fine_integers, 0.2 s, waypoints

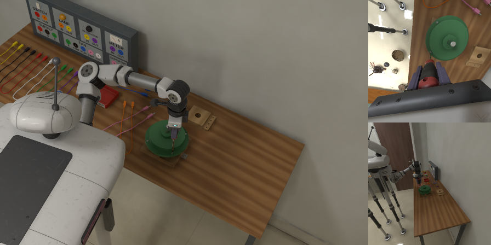R 533 -264 226, 0 0 -100, 97 25 0, 33. Base. Camera -461 -525 1569, 61 14 -78, 32 -94 8
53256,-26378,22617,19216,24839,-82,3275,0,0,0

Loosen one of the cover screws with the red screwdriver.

53318,-26219,22882,25008,19014,-87,12,-1,1,0
